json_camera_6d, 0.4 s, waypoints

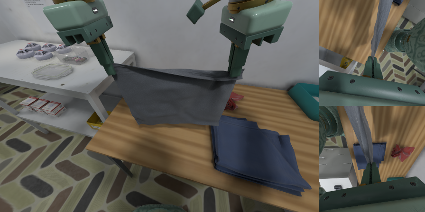R 181 -87 257, 28 66 70, 3 -73 68, 3. L -120 -93 265, 14 67 73, -3 74 -68, 2. Base. Head 0 47. Camera 1253, 0 -68 -73
{"right": {"position": [0.181, -0.087, 0.257], "rotation": [-0.960, 0.168, 0.223, 0.030, -0.731, 0.681], "gripper": 0.003}, "left": {"position": [-0.120, -0.093, 0.265], "rotation": [0.990, -0.070, -0.125, -0.033, 0.737, -0.675], "gripper": 0.002}, "base": [0.000, 0.000, 0.000], "head": [0.000, 0.821]}

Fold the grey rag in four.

{"right": {"position": [0.170, -0.065, 0.284], "rotation": [-0.979, 0.123, 0.162, 0.021, -0.729, 0.684], "gripper": 0.003}, "left": {"position": [-0.130, -0.075, 0.287], "rotation": [0.997, -0.025, -0.073, -0.031, 0.735, -0.677], "gripper": 0.000}, "base": [0.000, 0.000, 0.000], "head": [0.000, 0.819]}
